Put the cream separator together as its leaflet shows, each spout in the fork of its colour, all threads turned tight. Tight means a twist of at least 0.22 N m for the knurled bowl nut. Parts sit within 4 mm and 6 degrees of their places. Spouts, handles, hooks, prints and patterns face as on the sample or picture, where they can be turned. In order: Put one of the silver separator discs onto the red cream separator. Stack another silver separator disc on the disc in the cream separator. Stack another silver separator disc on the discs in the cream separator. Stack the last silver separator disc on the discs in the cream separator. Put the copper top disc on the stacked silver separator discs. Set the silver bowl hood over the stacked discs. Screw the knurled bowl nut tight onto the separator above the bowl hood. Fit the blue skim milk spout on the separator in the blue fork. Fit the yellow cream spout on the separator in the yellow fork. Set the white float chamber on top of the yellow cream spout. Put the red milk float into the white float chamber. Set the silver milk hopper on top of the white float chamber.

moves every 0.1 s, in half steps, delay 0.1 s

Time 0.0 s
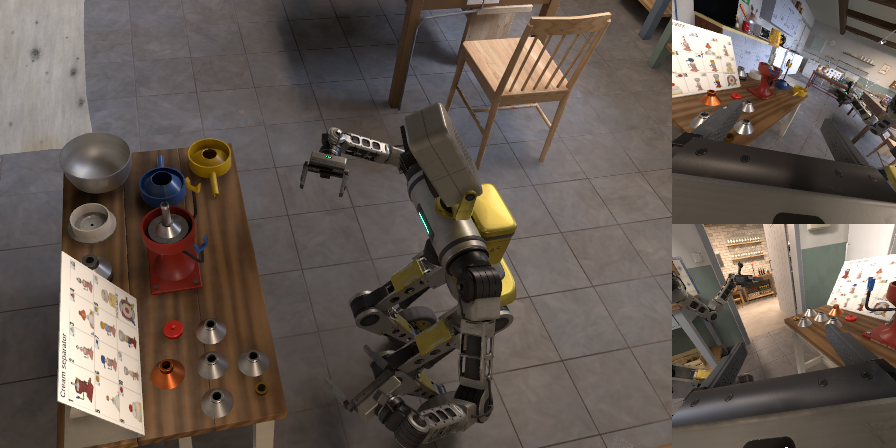C549 R523858586484507401401495515110e600877645 L538843435436507576575485564110e622878430

hold
L496500505
L492498514497498499500
L487492527493494497500
L480480543490492492500
L474466552485488488500
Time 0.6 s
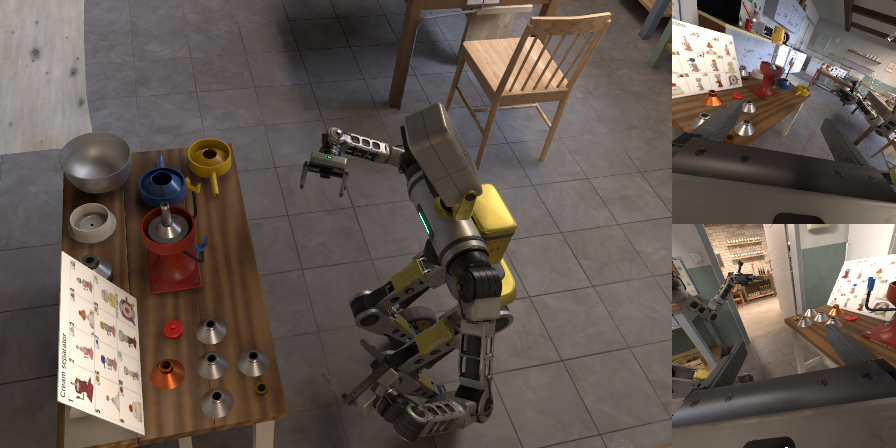C549 R523858586484507402401495515110e600877645 L535841441433512574572485568110e622877429

L470450557480484487500
L471444556479482485500
L473444550478482483500
L477448543478482481500e477408448
L482454535481482481500
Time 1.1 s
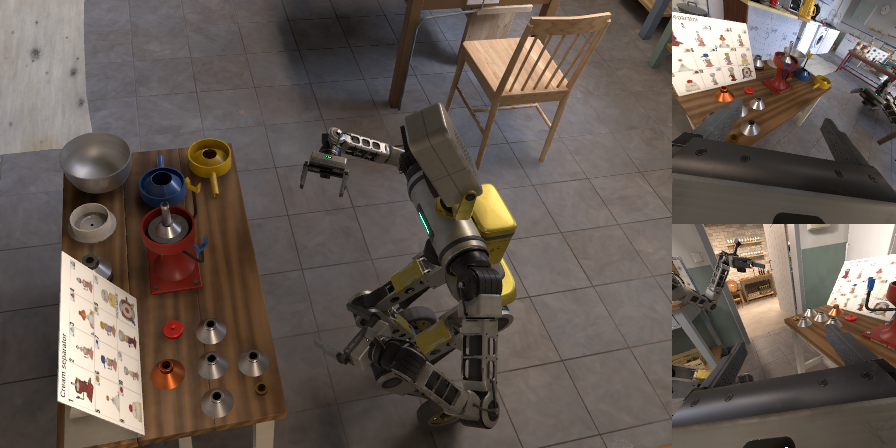C549 R523858586484507402401495515110e600877645 L528827455427536557558491581110e619858417

L483460530482482483500e457420473
L483460530484484482500e430442487
L483458530485484481500e401458504
L482454535484482479500e380456519
L479448542483482480500e376432531
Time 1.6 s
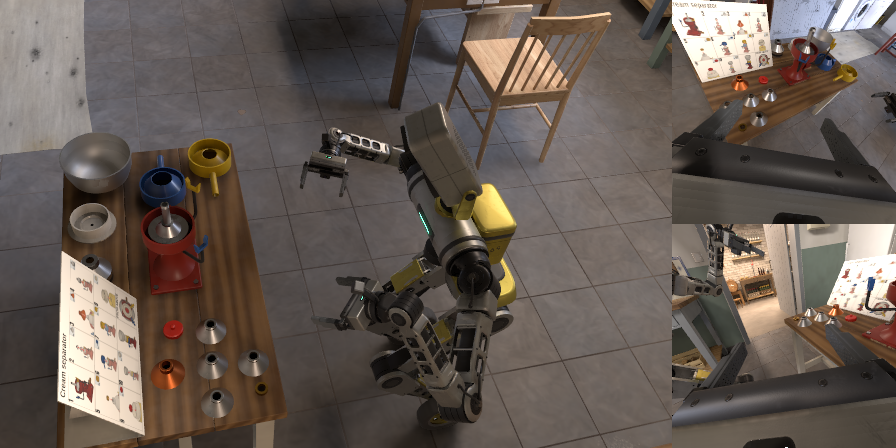C549 R523858586484507402401495515110e600877645 L523816464428557538543495590110e597842415

L478446547484482479500e397412532
Re500504500 L478448552487484480500e423398532
L480460551490488485500e450410529
L481480545493490488500e468432525
L486500530495494492500e487460513
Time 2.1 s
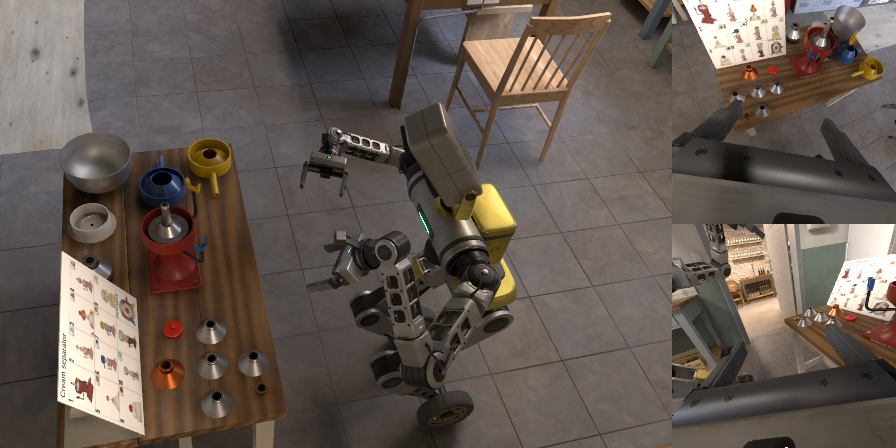C549 R523858586484507402401495515110e600877645 L517806477435573521530499595110e578819424

L494510516498496497500e501482502
L499512506499498498500e505496497
hold
hold
hold
B500500498
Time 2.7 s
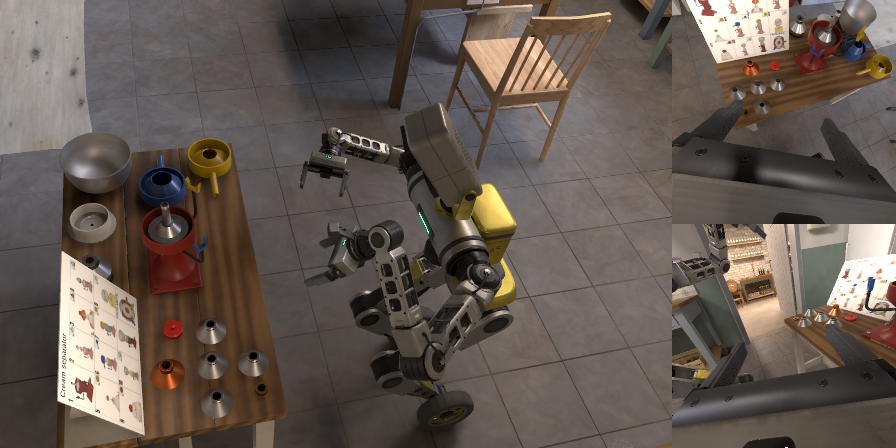C549 R523858586484507402401495515110e600877645 L516807479436574519528500596110e578816424

B501500494
B503500488
B505500482
B506500476
L498500501 B507500471
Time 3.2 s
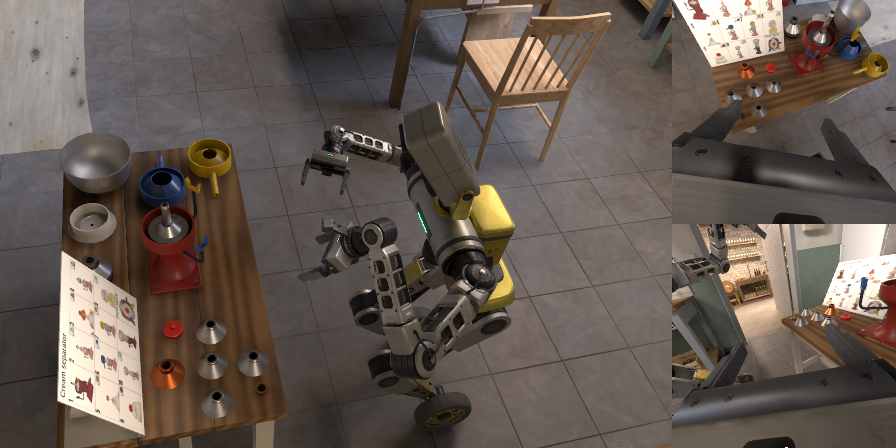C549 R524858591479507402402495521110e603877646 L512807484437574522533500594110e570817426

R501500502 B508500465
B510499459
B511499454
B512499450
L500500500 B513500445
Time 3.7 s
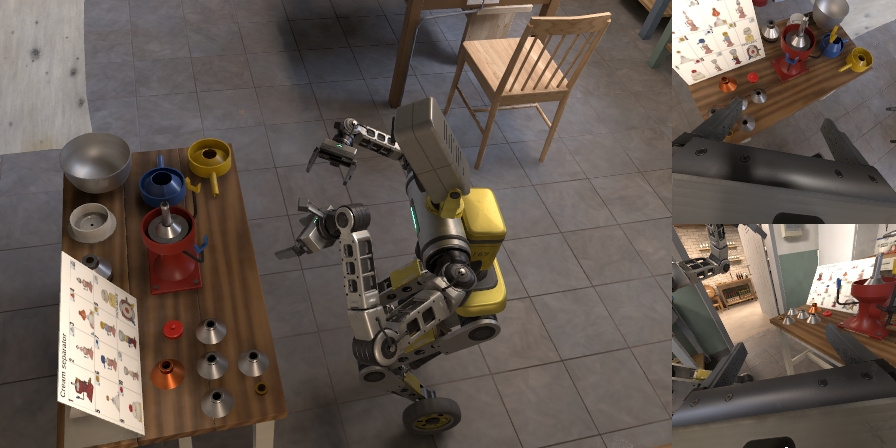C549 R527858603466507406406495534110e612877646 L500807499441574531546500589110e552816432

B514500440
B515499436
L499500503 B516499432
B517499429
R500500500 L500500500 B517499425
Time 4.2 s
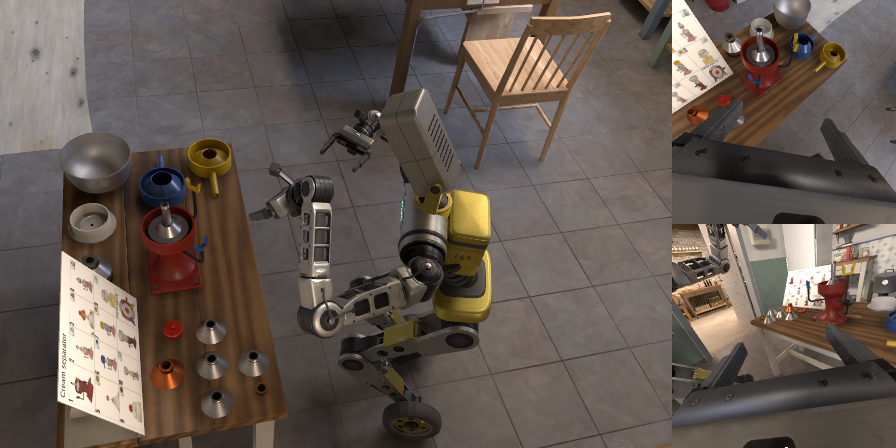C549 R538858623442507419419495558110e632877641 L484807531451574545568500573110e514816454

B518498423
B519498421
B519499419
B519499417
B520498415
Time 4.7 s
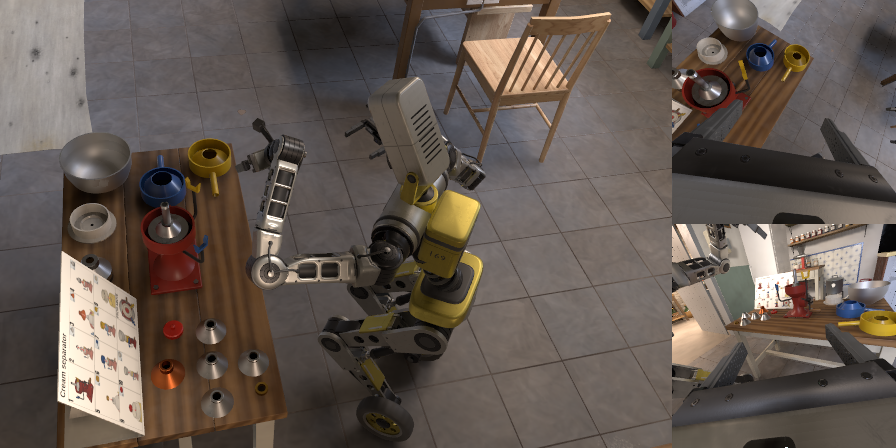C549 R556858642420507440440495580110e652877631 L477807570467574558587500550110e482816488

B521498415
B520499415
R502500499 B520499415
B520498415
B520498416
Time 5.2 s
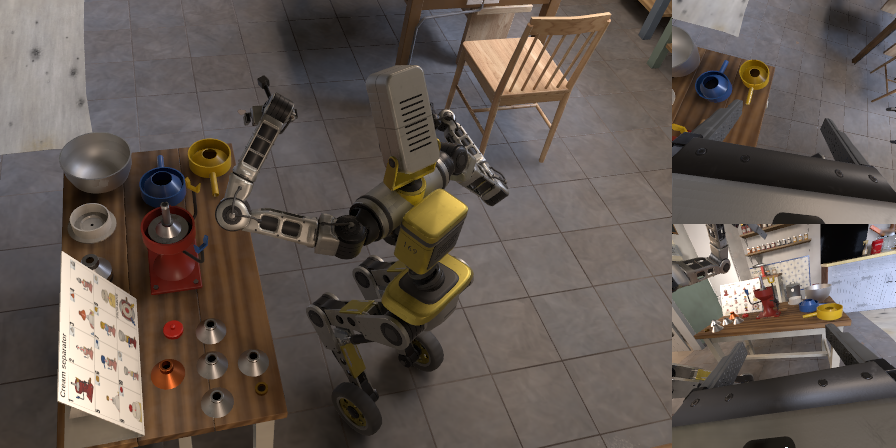C549 R581858656405507469468495595110e668877614 L482807612487574566598500519110e461816533

B519498418
B519499420
B518499422
R498500501 B518499425
B517499428
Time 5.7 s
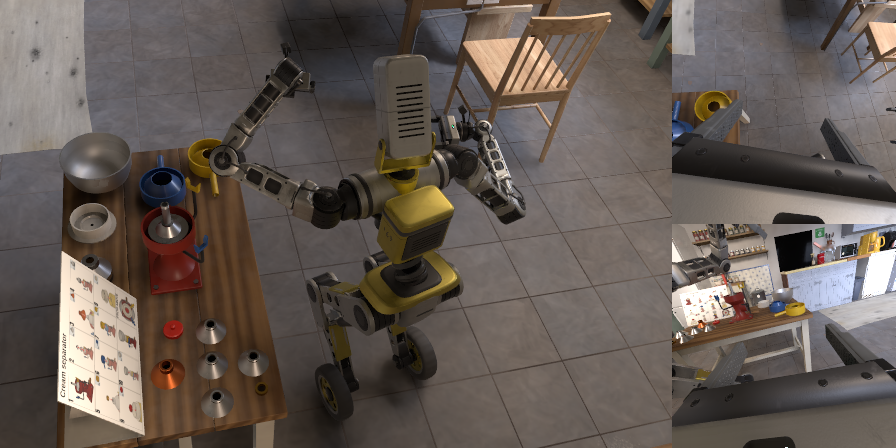C549 R604858660400507496495495600110e676877598 L498807645505574567600500492110e456816570

B516499431
B515499434
B515499438
B514499443
B512499448
